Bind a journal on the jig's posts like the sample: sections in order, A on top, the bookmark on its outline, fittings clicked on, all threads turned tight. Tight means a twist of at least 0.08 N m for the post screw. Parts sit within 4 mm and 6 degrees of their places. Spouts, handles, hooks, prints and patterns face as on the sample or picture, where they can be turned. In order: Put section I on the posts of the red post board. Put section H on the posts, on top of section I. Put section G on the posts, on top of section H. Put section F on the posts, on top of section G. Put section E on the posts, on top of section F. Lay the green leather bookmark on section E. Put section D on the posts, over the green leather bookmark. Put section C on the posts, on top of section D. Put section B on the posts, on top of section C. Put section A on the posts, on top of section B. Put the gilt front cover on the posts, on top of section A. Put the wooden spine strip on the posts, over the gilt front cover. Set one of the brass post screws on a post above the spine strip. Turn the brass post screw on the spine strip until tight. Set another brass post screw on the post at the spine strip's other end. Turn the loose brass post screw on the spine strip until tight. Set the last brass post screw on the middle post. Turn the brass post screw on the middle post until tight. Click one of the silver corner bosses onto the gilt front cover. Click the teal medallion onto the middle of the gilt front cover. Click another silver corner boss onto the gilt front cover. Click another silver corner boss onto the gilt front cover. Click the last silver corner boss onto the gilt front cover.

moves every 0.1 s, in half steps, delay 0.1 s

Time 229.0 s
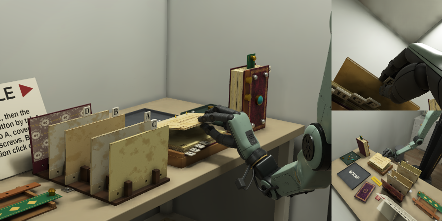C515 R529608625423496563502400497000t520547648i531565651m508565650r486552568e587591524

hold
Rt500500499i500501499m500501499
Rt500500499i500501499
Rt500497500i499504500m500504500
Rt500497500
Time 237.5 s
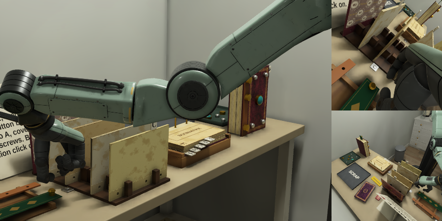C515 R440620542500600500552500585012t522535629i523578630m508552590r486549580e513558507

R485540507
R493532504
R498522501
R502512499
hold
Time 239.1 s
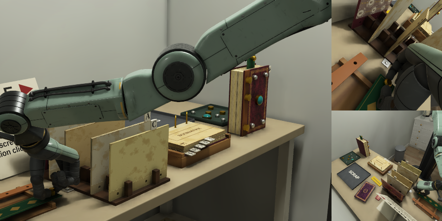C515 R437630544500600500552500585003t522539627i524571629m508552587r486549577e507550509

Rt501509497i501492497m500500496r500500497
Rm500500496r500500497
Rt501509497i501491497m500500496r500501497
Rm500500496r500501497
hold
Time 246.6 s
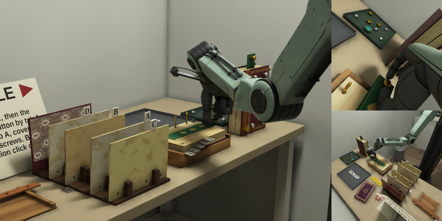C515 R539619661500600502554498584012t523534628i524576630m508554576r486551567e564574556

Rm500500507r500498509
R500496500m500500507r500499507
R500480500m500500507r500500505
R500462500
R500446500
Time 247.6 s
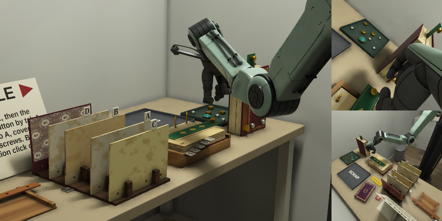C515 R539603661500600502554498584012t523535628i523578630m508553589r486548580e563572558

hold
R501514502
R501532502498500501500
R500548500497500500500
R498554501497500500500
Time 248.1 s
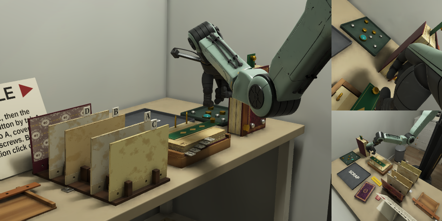C515 R539609662500600501554499584012t523535628i523578630m508553589r486548580e563572558

R500550500
R500540500
R500528500
R500520500
R500510500
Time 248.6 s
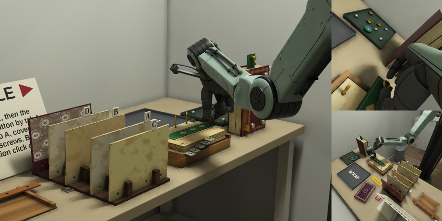C515 R539618662500600500554500584012t523535628i523578630m508553589r486548580e564573557

hold
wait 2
Rt500501500i500498500
Rt500504500i501495500
hold
Rt500504500i501495500
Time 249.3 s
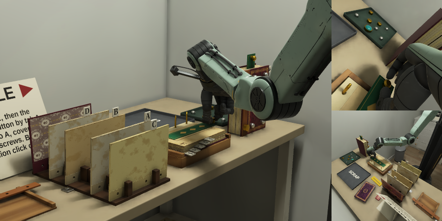C515 R539619662500600500554500584010t523536628i524576631m508553589r486548580e564573557

Ri500495500
Rt500497500i499500500
Rt500500499i500498498m500500499r500500499
Rt500504498i501496497m500500496r500500496
Rt500506498i501494497
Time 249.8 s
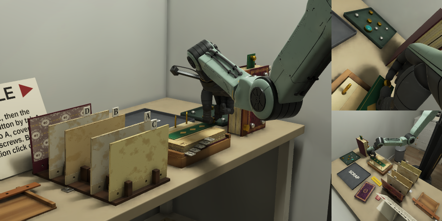C515 R539619662500600500554500584007t523537628i524572630m508553589r486548580e564573557

Rm500500496r500500496
Rt500506498i501493498m500500496r500500497
Rm500500496r500500497
Rt501507498m500500496r500501497
Rm500500496r500501497
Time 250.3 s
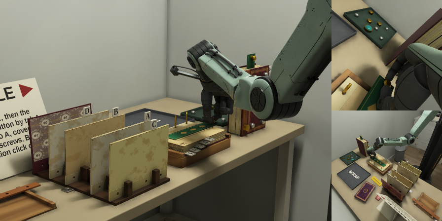C515 R539619662500600500554500584004t522539628i524570630m508553582r486549574e564573557

Rr500501497
R502500499500498500500i501493497m500500497r500501497
hold
R500502500500496500500t501507497m500501498r500501498
R501502502
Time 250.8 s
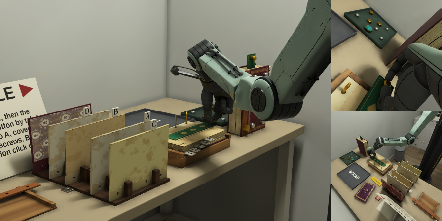C515 R539619662500600500554500584004t522539628i524570630m508553577r486550569e564574557

R503500500500498500500
R501500502500498500500
hold
R500500500
hold
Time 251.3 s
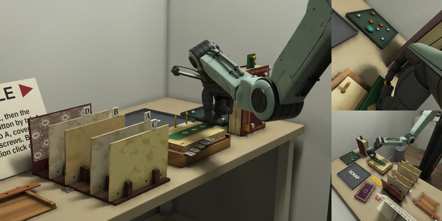C515 R539619662500600500552500586004t523539628i524570630m508554576r486551568e564574557

hold
Rt501505498i501495498r500501500
Rt500502499i500498499r500501500
Rt500499500i500501500r500499500
Rr500499500
Rt500499500i500501500
Rt500499500
Rt500496500i500503499
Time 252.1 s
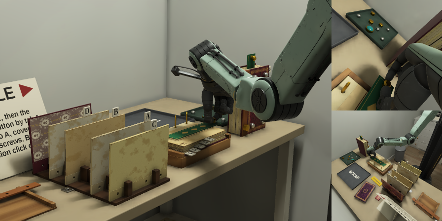C515 R539619662500600500552500586006t522537628i524572631m508554576r486551568e564574557

Rt500493500i499508499m500499504r500499503
Rt500495500m500499508r500499506
Rt500499500i499504500m500498509r500499506
Rt500502500m499500507r500499507
Rm499500505r500499506
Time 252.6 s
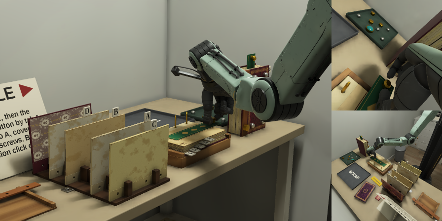C515 R539619662500600500552500586015t522532628i523579630m508552585r486549574e564574557

Rm500501504
hold
Rr500500501
hold
R500498500
R500488500
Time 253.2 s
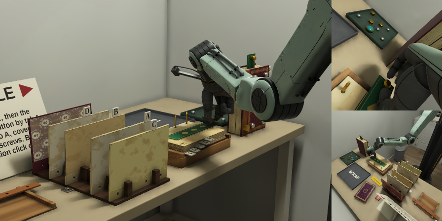C515 R539619662500600500552500586014t522533628i523579630m508553589r486548579e564574557

R500476500
R500466500
R500460500
R500452500
R500450500
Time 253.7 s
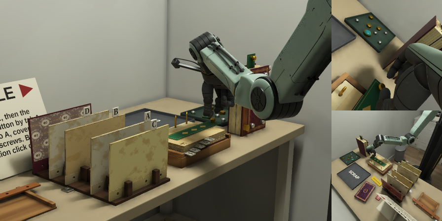C515 R539612662500600500552500586014t522533628i523579630m508553589r486548579e564573557

R500456500
R502468499
R500484500
R500496500
hold
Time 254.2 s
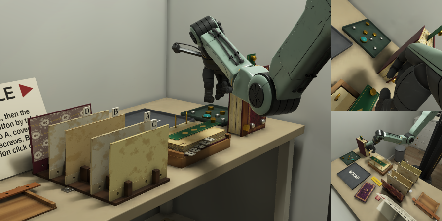C515 R539602662500600500551500586014t522533628i523579630m508553589r486548579e563571559

hold
R488492489500492500500
R473484478500484500500
R459478467500478500500
R449474459500474500500
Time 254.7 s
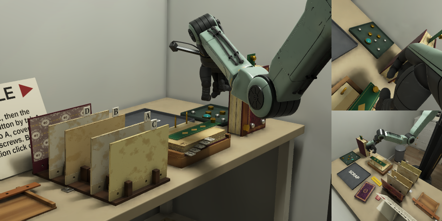C515 R534599657500600500542500591014t522533628i523579630m508553589r486548579e562573557

R458478463498476501500
R469484474498482501500
R485492489
R496498498
hold
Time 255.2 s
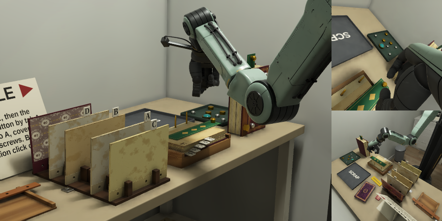C515 R527595651500600500530500595014t522533628i523579630m508553589r486548579e561575554

hold
Ri500500501
Rt500497505i499505507m499500505
Rt500485516i500519517m499502524
Rt501469520i504535519m498526549
Rt500465514i507537510m500564552
Rt498470504m501562534
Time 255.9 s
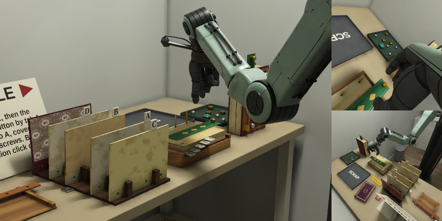C515 R527596652500600500530500595073t523504649i526615651m506578640r486548579e561575554

Rt497483499i505510499m502546511
Rt497492498i502504499m501520500
hold
R497500497500498500500t499503501i500496501m501499500
R484496487502492499500t500506501i500492501m500493500
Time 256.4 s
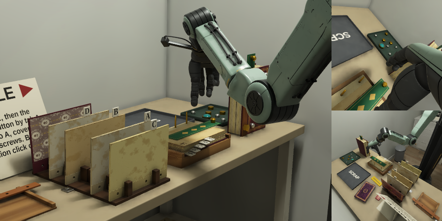C515 R527596651500600500529500596115t519488648i530624649m508625650r486548579e561575554

R466492476502486499500t500509501i500489501m500489500
R445486460503480500500t500510500i500489500m500489500
R429480448503472500500t500511500i501490500m500489500
R421478441502468499500t500511500i501490500m500489500
R417478440499466498500t500511500i500489500m500489500
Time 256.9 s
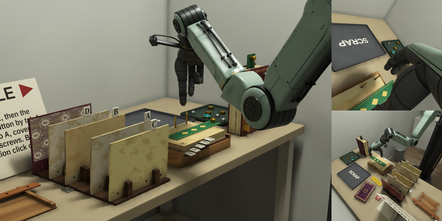C515 R513592642500600502511498599088t519502649i531608650m508609650r486548579e558576549

R417478440497466500500t500511500i500489500m500489500
R415476441494466500500t500511500i500489500m500489500
R415476441490464498500t500510500i500489500m500489500
R415474441487464498500t500510500i500489500m500489500
R417474442487464498500t500509500i500489500m500489500
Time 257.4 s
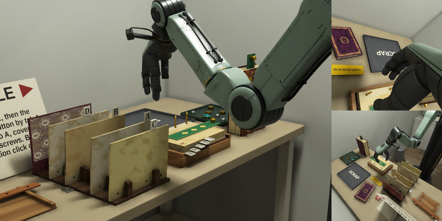C515 R488585623503600497475504597051t519520649i531589650m508590650r486548579e548574546

R417476442487464498500t500509500i500489500m500489500
R415478441492464499500t500510500i500489500m500489500
R417480440496464501500t500510500i500489500m500489500
R417492437502464506500t500511500i500494500m500494500
R415502438510464512500t500510500i500495500m500495500
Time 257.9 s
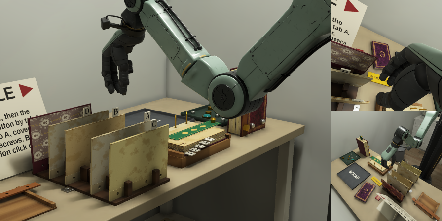C515 R464580606505600494443508582019t519535649i531573650m508573650r486548579e538569544

R421514439516464518500t501503499i499496499m500497499
R429516445518468521500t500501500i500498500m500498500
R448516458517476520500t500502500
R464512473512482514500t500504499i500499499m500499499
R481506487507490508500t500501500i500500499m500499500
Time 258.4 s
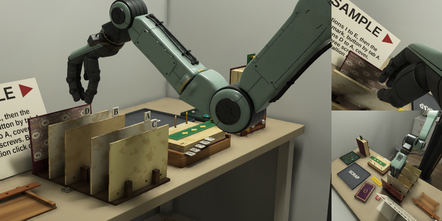C515 R447583594492599507425489565012t520540649i531570650m508571650r486548579e539574535

Rt500501500i500501500
hold
hold
hold
hold
R502516499
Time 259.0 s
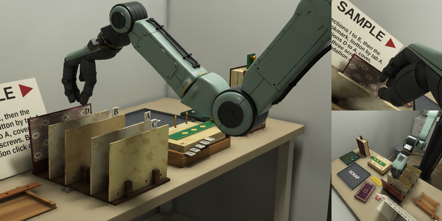C515 R446583593489599509423486562010t520542649i531571650m508570650r486548579e540575534

R504530499
R503538500
R500538500
R502538499
R502532499
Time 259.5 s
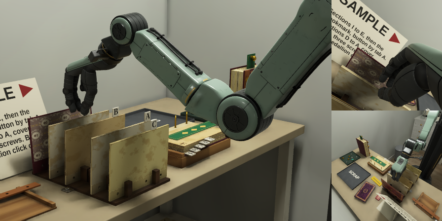C515 R446591593489599509423486562010t520542649i531571650m508570650r486548579e543577532

R500528500
R502524499
R502514499
hold
hold
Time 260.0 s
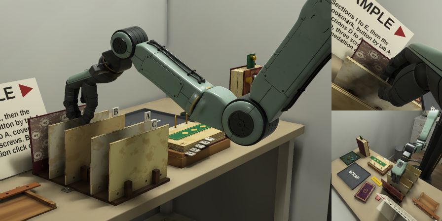C515 R446598593489599509423486562010t520542649i531571650m508570650r486548579e546579530

Rt500501500i500498500m500498500
Rt500505500i500495500m500495500
Ri500495500m500495500
Rt500505500m500500499
Rt500504500i500500499
Rt500504498i499496498m500495498
R500498500t501513495i498491497m500490497r500500497
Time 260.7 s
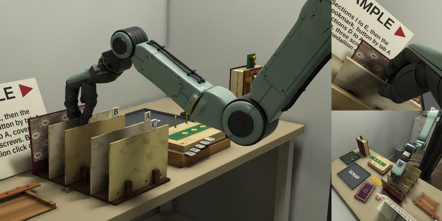C515 R446598593489599509423486562003t520546649i531568650m508569650r486548579e546579530

R497480503t502521491i497486495m499486494r500500496
R497460503499500498500t503523490i497486495m499486493
R497442505497500497500t503524490m499488494r500500497
R501436510r500500497
R514426525499500498500i498488495r500500497
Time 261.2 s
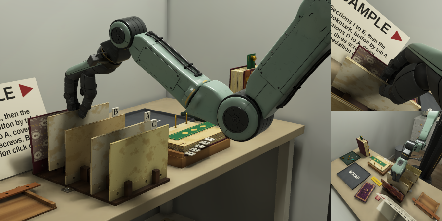C515 R446589594491599508423488563000t520547648i531566650m509566650r486548575e541575534

R529422541r500501497
R545430559r500501497
R558446571500500500500
R565466579r500501497
R569486583
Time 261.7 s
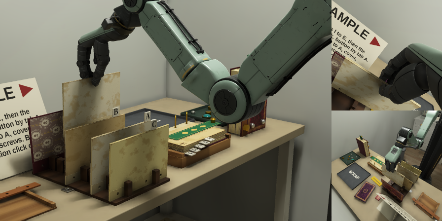C515 R455572606491599507423488563000t520547648i531565650m509566650r486549571e540570543

R568496586
R568496586r500502498
R570496585
R572496581503502503500
R573498558509502511500
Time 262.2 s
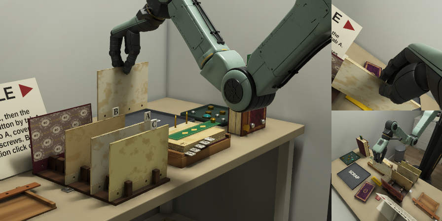C515 R476570632491599507423488563000t520547648i531565650m509566650r486552567e551567558

R574500531516500518500
R569504501521500524500
R561506482523500527500
R556510473523500527500
R554516474523500527500
